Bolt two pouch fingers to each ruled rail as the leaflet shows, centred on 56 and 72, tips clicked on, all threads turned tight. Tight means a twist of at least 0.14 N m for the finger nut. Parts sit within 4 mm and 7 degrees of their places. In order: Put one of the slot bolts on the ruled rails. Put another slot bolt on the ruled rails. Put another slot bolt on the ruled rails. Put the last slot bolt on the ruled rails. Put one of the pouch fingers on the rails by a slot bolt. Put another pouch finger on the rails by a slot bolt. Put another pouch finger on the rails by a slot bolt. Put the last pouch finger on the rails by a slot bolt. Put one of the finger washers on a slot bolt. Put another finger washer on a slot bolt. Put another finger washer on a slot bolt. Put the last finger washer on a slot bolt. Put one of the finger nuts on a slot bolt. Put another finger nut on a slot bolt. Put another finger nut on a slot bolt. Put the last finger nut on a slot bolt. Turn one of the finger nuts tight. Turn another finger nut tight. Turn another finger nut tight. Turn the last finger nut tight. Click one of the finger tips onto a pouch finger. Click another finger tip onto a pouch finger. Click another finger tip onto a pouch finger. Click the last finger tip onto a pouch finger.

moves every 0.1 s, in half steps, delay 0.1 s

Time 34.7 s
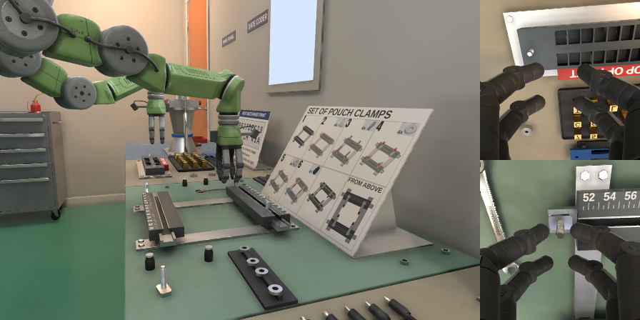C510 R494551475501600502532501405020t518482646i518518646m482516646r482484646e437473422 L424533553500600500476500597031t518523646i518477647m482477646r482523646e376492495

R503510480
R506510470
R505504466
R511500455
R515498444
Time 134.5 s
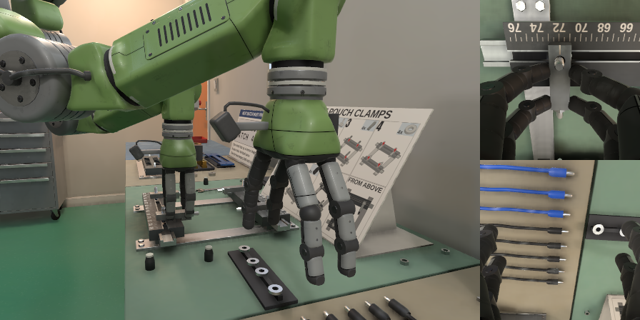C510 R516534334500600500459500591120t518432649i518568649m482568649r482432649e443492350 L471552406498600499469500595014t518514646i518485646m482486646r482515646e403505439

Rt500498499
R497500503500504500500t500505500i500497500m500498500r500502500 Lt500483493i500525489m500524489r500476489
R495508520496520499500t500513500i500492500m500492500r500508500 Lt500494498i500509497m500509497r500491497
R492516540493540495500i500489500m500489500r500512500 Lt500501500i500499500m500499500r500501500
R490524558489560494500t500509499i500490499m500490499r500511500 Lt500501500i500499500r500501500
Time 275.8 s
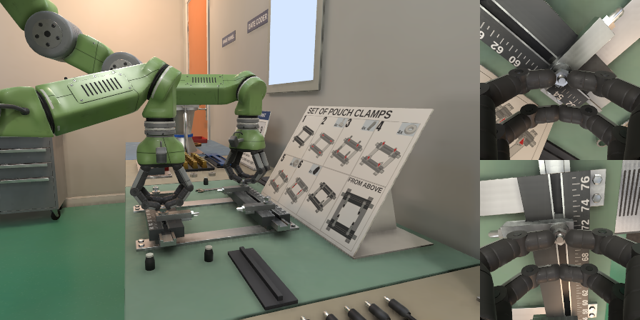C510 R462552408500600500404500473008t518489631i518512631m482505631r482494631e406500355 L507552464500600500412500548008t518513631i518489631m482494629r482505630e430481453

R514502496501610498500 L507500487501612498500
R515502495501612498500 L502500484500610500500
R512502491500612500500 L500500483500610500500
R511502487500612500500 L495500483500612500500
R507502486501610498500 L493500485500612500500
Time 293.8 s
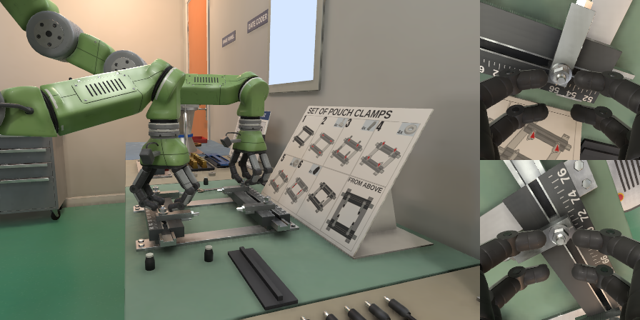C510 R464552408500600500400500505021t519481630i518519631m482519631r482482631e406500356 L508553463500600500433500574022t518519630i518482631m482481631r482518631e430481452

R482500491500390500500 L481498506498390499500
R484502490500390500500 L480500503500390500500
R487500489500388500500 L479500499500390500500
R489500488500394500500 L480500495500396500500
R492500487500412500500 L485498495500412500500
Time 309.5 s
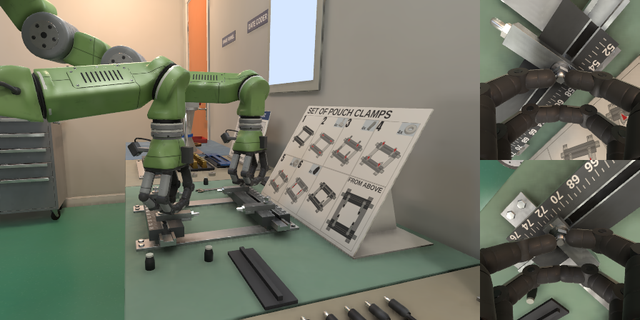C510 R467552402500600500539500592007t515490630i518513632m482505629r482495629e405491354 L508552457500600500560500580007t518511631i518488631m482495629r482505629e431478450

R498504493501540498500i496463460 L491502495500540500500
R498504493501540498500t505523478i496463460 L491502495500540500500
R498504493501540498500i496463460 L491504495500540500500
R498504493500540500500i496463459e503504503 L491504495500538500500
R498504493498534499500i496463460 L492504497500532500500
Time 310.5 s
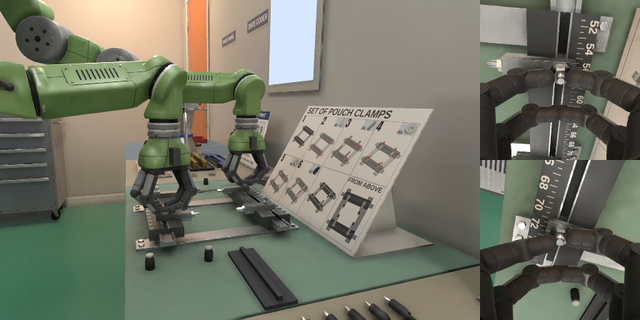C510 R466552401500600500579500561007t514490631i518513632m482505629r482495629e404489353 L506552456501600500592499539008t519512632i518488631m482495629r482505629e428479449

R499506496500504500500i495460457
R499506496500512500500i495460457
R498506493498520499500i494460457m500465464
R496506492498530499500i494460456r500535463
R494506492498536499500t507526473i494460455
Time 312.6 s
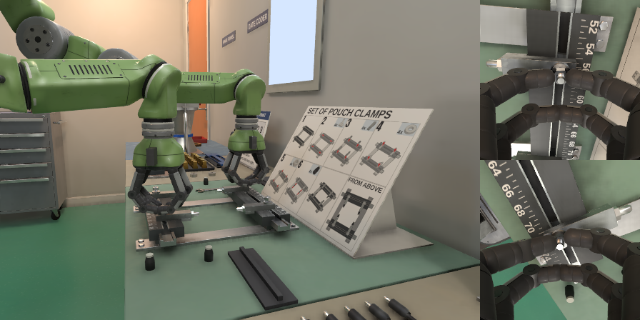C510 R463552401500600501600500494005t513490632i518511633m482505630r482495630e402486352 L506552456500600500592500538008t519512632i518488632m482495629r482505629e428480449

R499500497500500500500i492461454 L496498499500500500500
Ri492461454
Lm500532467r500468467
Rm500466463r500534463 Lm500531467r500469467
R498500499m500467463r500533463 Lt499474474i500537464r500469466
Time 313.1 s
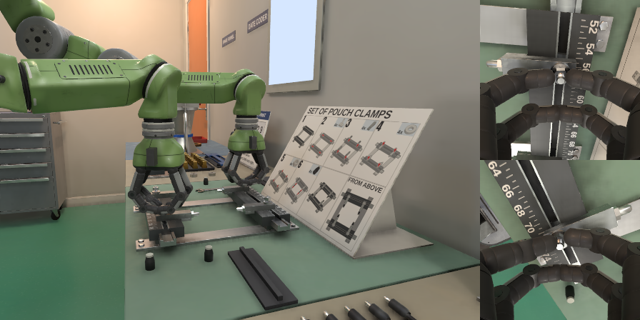C510 R463552401500600501600500494005t514491632i518511633m482505630r482495630e402486352 L506552456500600500592500538008t519512632i518488632m482495629r482505629e428480449

Rm500468463 Lm500530467r500470466
Rr500532463 Lm500529467
Rm500469464 Lr500471466
Rm500470464r500531464 Lm500528467r500472467
R498502495t507522479i500470474m500482482r500518482 L496500501t499484487i500525482m500517484r500483484
R496504488498500499500t501503498i500496498m500503499r500497499 L496504499t500498499i500503499m500498499r500502499
R495506485t499499502i500501500m500506501r500493501 Lt500501500i500499500m500494501r500506501
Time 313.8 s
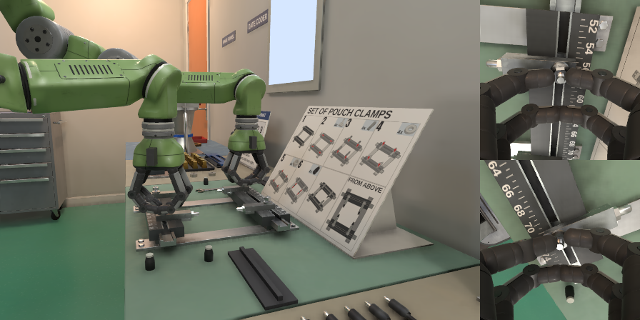C510 R463552401500600501600500494004t514491632i518511633m482505629r482495629e402486352 L506552456500600500593500538008t520512632i518488632m482495628r482505628e428480449

R497508484t498499503m500507502r500493502 Lt500502500m500493502r500507502
Lt500503500i500497500m500494501r500506501
Rm500501501r500499501 Lt500503500i500497500
Rt501490505i500503499m500503500r500497500 Lt499507500i500493500m500492501r500508501
Rt501488504m500501500r500499500 Lt499509499i500489499m500488501r500512501
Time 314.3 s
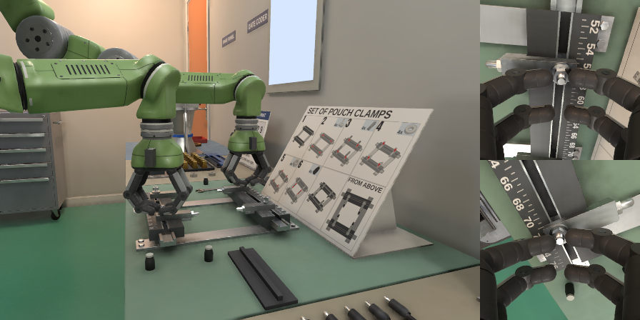C510 R463552400500600501600500494008t512489634i518513633m482511630r482488630e401486351 L506552456500600500592500538012t520514632i518486632m482488629r482512629e428480449

Rt502489503i500503499 Lt499509499i500490499m500488501r500512501
Rt502494500m500501500r500499500 Lt500505499i500495499
Rt503493500i500506499m500506500r500494500 Lt500501500
Rt502489501i500509499m500511500r500489500 Lm500499500r500501500
Rt502489500m500511500r500489500
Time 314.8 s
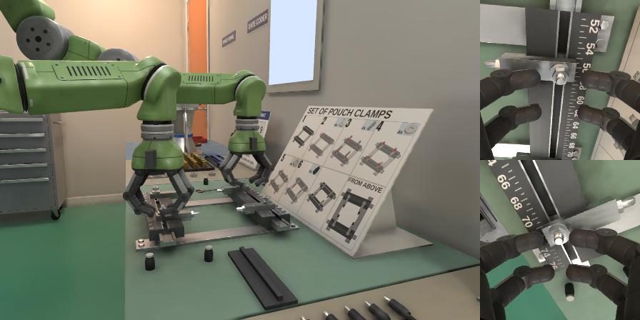C510 R463552399500600500600500494024t515476637i518517632m482514630r482486630e401486351 L506552456500600500592500538033t519525631i518476631m482475630r482525631e428480449

Rt502494497 Lm500501500r500499500
Rt502499495r500497500
Rt501501495
Rt500502496m500500501r500501500 Lm500501500r500499500
Rt500503497
Rt500504499m500499500
Rt500504500
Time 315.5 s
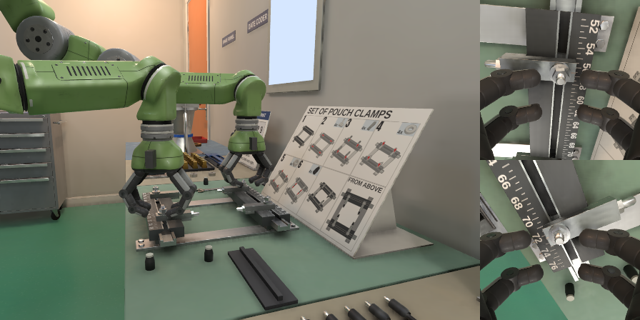C510 R463552399500600500600500494040t518468631i518524631m482525631r482476630e401486351 L506552456500600500592500538032t519524631i518476631m482475630r482525630e428480449

Rt500505500
Rt500505500
hold
hold
hold
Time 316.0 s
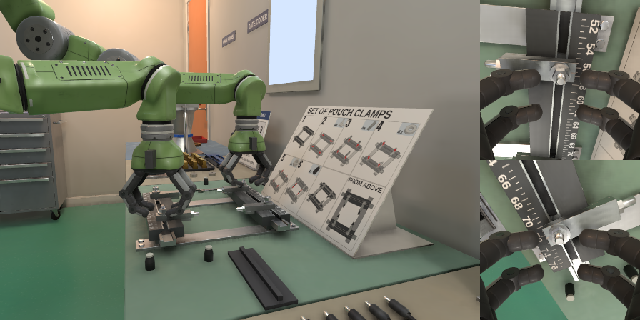C510 R463552399500600500600500494033t518476631i518524631m482524630r482476630e401486351 L506552456500600500592500538032t519524631i518476631m482476630r482524630e428480449

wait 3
R503474497500488500500t500504500i500494499m500495500r500505500 L492474499500488500500t500495499i500505500m500504500r500495500
R510450495500474500500 L486452497500474500500
R522448491500454500500i500495500 L477450494500454500500t500496500i500505500m500504501r500495500
R532462488500438500500t500500499i500497499m500497499r500503499 L469464493499438502500t500500499i500504498m500503499r500497498
R538468490500430500500t500506496i500488494m500488494r500512494 L466474494499428502500t500493496i500513493m500513493r500487493
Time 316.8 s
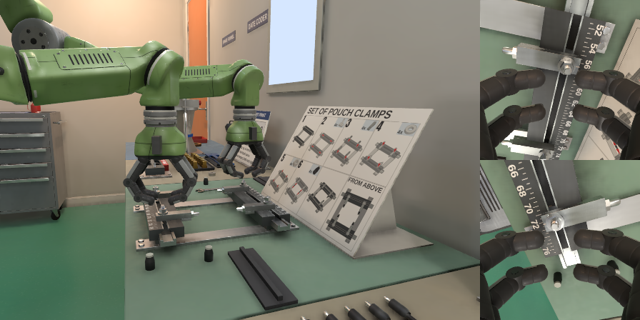C510 R466545398500600500599500512024t518480631i518519630m482520630r482480630e402484352 L504545455501600500584499554023t519519630i518480631m482479630r482520630e425480449

R537472492498428499500t500499500i500499500m500499500r500501500 L466478494500426500500t500501500i500501500m500501500r500499500
R537476496498428499500t500505498i500492497m500492497r500508497 L462484495500426500500t500496498i500508497m500509497r500492497
R538480501500426500500t500499502i500506503m500505503r500494503 L460488494499426502500t500503503i500494504m500495504r500506504
R538486507500426500500 L455496495499428502500t500501502
R536490511500428500500t500498502m500506503 L455498495499428502500
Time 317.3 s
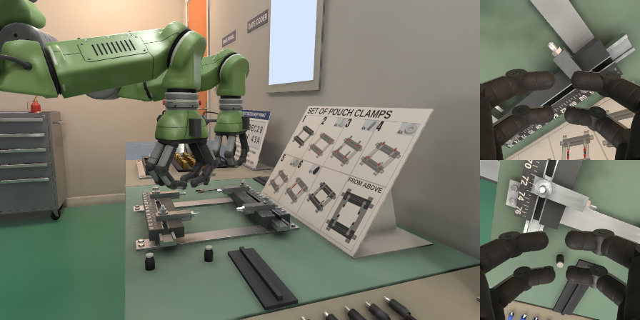C510 R476538397500600500571500570013t518484629i518512628m482513628r482487628e410485356 L495540454501600500532500595013t519516629i518488628m482487628r482512628e417485448

R536494517501428498500 L453502496499426502500
R537498522501428498500e548514528 L453504496500426500500e489508500
R534502523500428500500e533510520 L449508495500428500500e466520499
R534504525500426500500e549510530 L447508494500426500500e483512500
R532506528500426500500 L445510493500426500500
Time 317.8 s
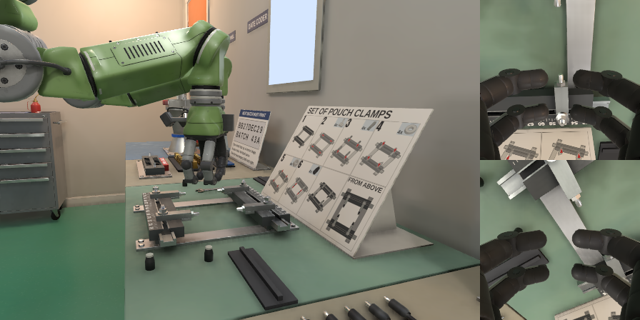C510 R487537402500600500513500599021t518481631i518518630m482518631r482481630e420486362 L484540453501600500467500594020t519518631i518482631m482482631r482518631e406491447

R533506533501428498500 L445510493500426500500
R531510532501428498500 L443510493500428500500
R530510530501428498500 L442510490499428502500
R528510529501428498500 L441512487499426502500
R528510529501428498500 L443512488499426502500
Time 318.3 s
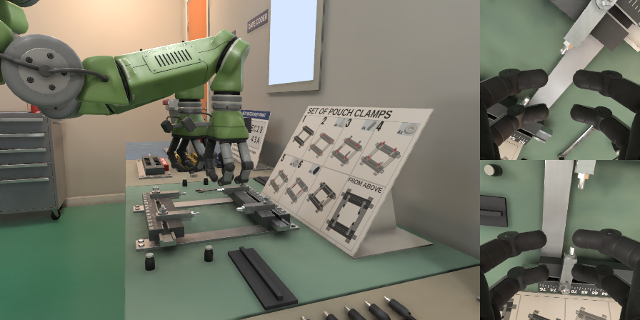C510 R495539409499600500455500589021t518481631i518519630m482518631r482481630e430488369 L471542451501600500419501559021t519518631i518482631m482482631r482518631e393497446

R526510528501426498500 L441510487500426500500
R524510528501426498500 L441510486500426500500
R523510525500428500500 L442510484500428500500
R524508523500428500500 L447510483499434502500
R524508523501426498500 L456508486499446502500
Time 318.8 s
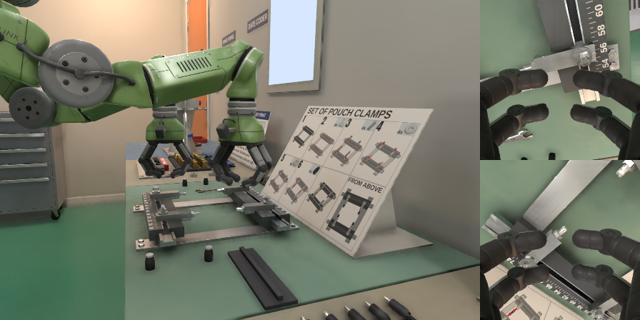C510 R503542417499600499407500537021t518481631i518519630m482518631r482481630e438488375 L455545448501600501401501489021t519518631i518482631m482482631r482518631e379503444

R524510521501426498500 L470506489500462500500
R523510519501428498500 L483504494500480500500
R523510519503428499500
R522510516502430501500
R521508514500434500500
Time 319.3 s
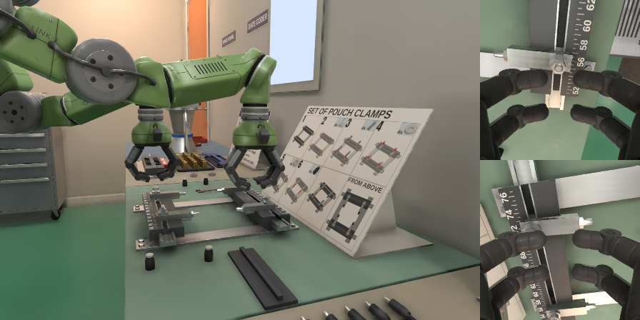C510 R510545423500600500404500472021t518481631i518519630m482518631r482481630e445487380 L448546445500600500408500461021t519518631i518482631m482482631r482518631e372505444

R518506510501446498500
R511504506501462498500
R504502501501480498500
hold
hold
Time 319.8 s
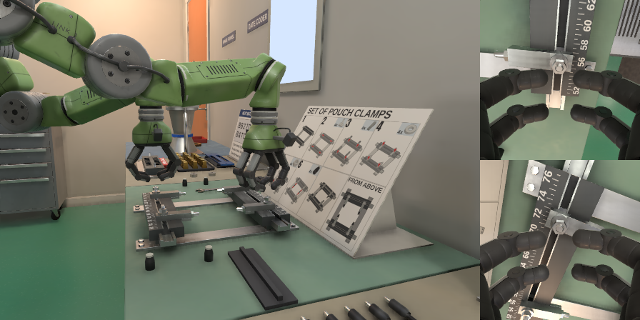C510 R515547426500600500424500435021t518481631i518519630m482518631r482481630e449485383 L448546445500600500408500461021t519518631i518482631m482482631r482518631e372505444

hold
hold
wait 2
R497498497 L501500498
hold
hold
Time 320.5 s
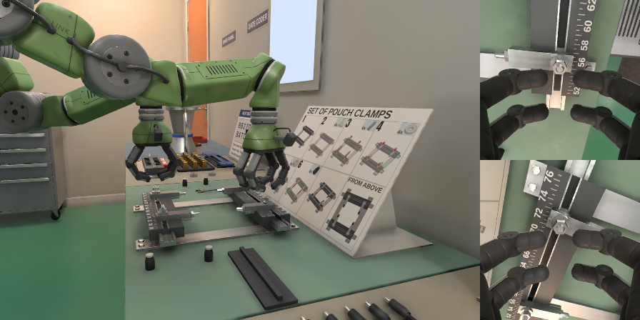C510 R515546426500600500424500435021t518481631i518519630m482518631r482481630e449485383 L448546445500600500408500461021t519518631i518482631m482482631r482518631e373505444

hold
R493504495500482500500 L494506498500478500500
R492508493500462500500 L491512497500458500500
R493510491500454500500 L491514495500448500500
R494510494500456500500 L493514495500450500500
R494516494500470500500 L495516496500466500500
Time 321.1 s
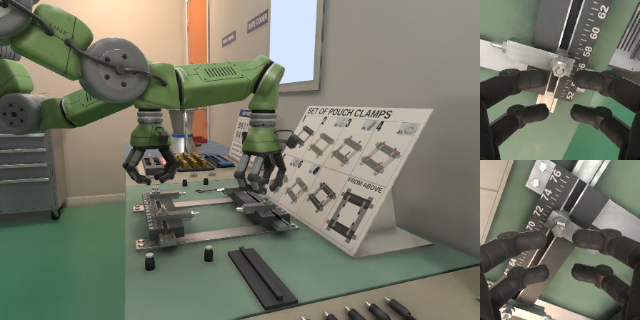C510 R514548425500600500436500423021t518481631i518519630m482518631r482481630e448486382 L447548445500600500417500444021t519518631i518482631m482482631r482518631e372506444

R495518496500486500500 L495520496500484500500
R497512497500496500500
L498506499
hold
hold
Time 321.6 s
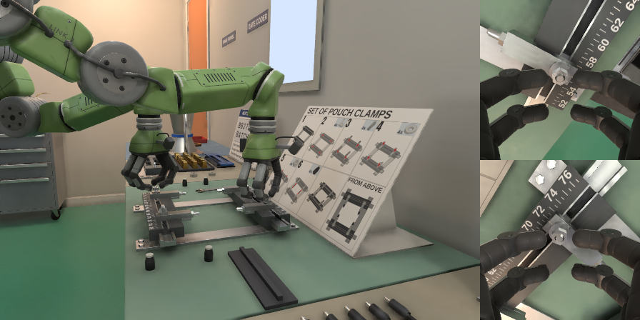C510 R514551425500600500452500412021t518481631i518519630m482518631r482481630e448487382 L447552444500600500431500428021t519518631i518482631m482482631r482518631e371508444

Rt500504500i500498500m500497500r500502500 Lt500495500i500503500m500503500r500497500
Rt500506500i500495500m500495500r500504500 Lt500493500i500505500m500505500r500495500
Rm500495500r500505500 Li500505500m500505500r500495500
Rt500504500i500495500m500495500r500505500 Lt500496500i500505500m500505500r500495500
Rt500503500i500495500m500495500r500505500 Lt500502500i500501500m500505500r500495500
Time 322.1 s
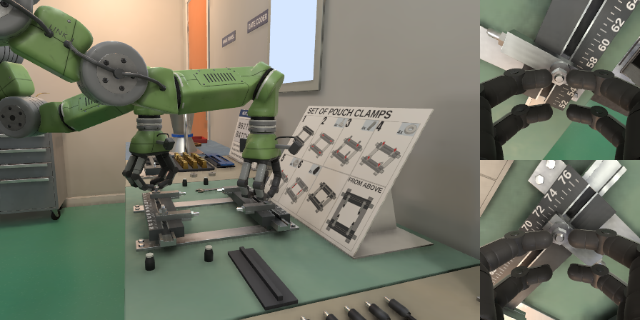C510 R514551424500600500451500413011t518487631i518514630m482514631r482485630e448487382 L447552444500600500431500428011t519512631i518486631m482486631r482514631e371508444

Ri500495500m500495500r500505500 Lm500505500r500495500
Rt500497500i500501500m500495500r500505500 Lm500505500r500495500
Ri500501500m500495500r500505501 L498500499m500505500r500495500
Rm500495500r500505501 Lt500499499i500501499m500501499r500499499
Rt500501500i500499500m500499500r500500499 Lt500496498i500506497m500504497r500496497
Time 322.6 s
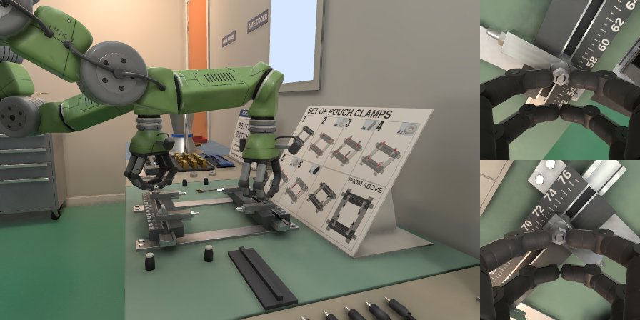C510 R514551424500600500451500413011t518486631i518513631m482507631r482492631e448487382 L447552444500600500431500428012t519514631i518486631m482493631r482507631e371508444

Rt500505498i500494498m500496497r500504497 Lt500493497i500510495m500508495r500493495
Rt500503500i500498500m500498499r500503499 Lt500492496i500511494m500510494r500491494
Rt500501500m500499500r500501500 Li500510495
Rt500503499i500496498m500495498r500504498 Li500511495r500491495
Rt500503498i500495497m500494496r500505497
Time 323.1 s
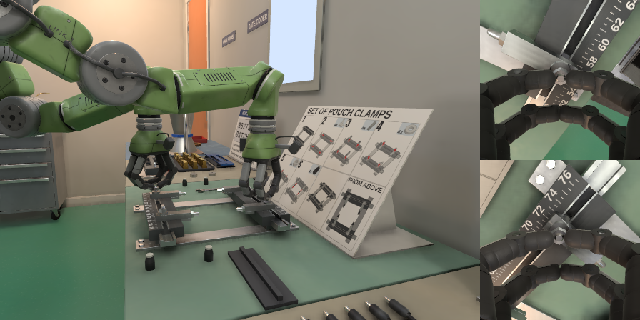C510 R514551424500600500451500413008t518488631i518512631m482506631r482493631e448487382 L447552444500600500431500428008t519512630i518488630m482494629r482506629e371508444

Rt500504498i500494497m500493496
Rr500506497
Rt500505498i500493496m500493496r500507496
R496500499500504500500i500492496m500493496 L498500499500504500500
R499500502500526500500t500506497i500491495m500492495r500508495 L499500502500526500500
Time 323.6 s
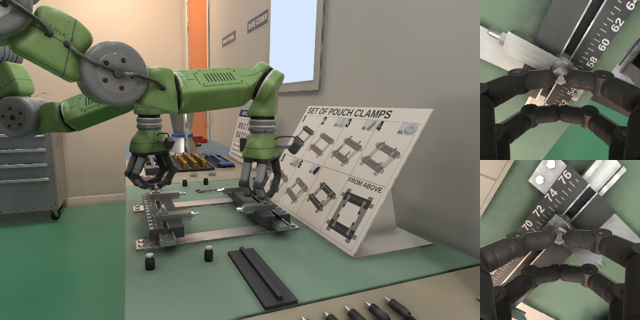C510 R514551424500600500452500413007t518488630i518512631m482505630r482493630e448487382 L447552444500600500431500428008t519512630i518488630m482494629r482506629e371508444

R502500505500554500500 L505502504500554500500
R506500508500582500500t500507496i500489494m500490494r500510494 L509502505500582500500
R508500507500600500500 L511502506500600500500
R511500506500610500500 L514502503501608498500
R512500502500612500500 L515502499500610500500
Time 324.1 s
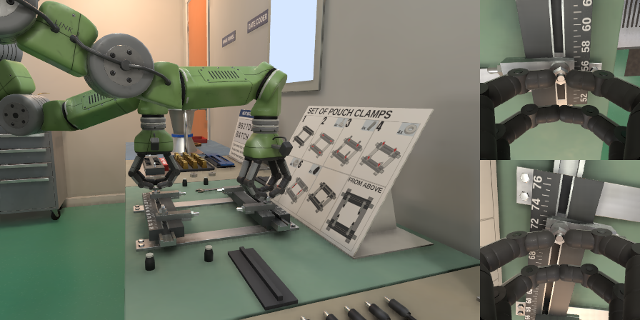C510 R516551426500600500413500450007t518488630i518512631m482505630r482493630e450484383 L449552446500600500403500474008t519512630i518488630m482494629r482506629e373506444

R513500500501610498500 L514502496500612500500
R514500496501610498500 L513502494500612500500
R513500494500612500500 L512502489501612498500
R510500489500612500500e522482504 L508502488501612498500
R509500486501612498500e517490500 L505502485500612500500
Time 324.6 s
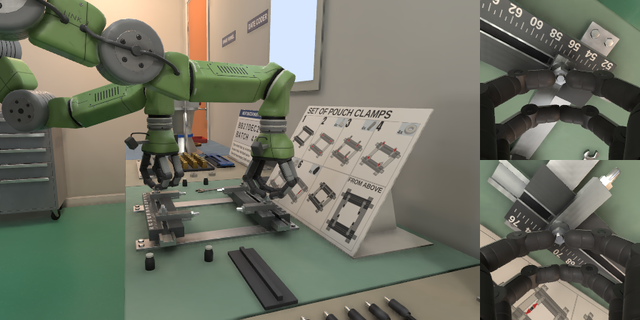C510 R520551426500600499412500547007t518488630i518512631m482505630r482493630e454479385 L453552444500600500426500568007t519512630i518488630m482494629r482506629e376504444

R505500485501610498500 L503502484500610500500
R503500484501610498500 L502502484501610498500
R500500481500610500500 L498502482501610498500
R496500482500612500500 L493502483500612500500
R493502483500612500500 L491502484500612500500
